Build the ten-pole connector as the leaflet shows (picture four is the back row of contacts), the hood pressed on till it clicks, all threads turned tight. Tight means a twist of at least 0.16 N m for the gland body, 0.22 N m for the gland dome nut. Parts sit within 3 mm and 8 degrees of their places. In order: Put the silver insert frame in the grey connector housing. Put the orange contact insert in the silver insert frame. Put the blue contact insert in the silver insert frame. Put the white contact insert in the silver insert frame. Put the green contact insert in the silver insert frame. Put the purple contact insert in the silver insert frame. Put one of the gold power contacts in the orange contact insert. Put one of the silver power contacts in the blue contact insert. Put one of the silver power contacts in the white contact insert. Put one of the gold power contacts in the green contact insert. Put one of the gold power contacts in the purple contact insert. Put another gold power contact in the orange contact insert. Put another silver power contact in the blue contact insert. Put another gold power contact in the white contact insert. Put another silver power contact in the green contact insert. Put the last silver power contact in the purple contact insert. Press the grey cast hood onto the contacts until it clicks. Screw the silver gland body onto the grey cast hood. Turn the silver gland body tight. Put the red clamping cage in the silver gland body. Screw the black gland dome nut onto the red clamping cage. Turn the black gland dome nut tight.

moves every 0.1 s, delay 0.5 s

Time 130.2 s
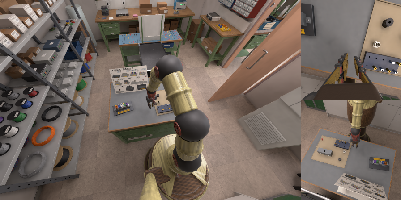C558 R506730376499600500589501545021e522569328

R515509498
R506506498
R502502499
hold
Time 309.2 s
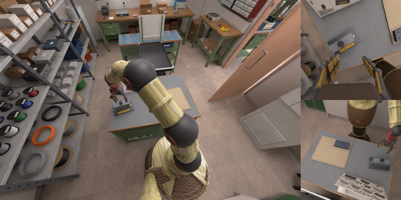C558 R436692371500600500599500485081e493560309

done
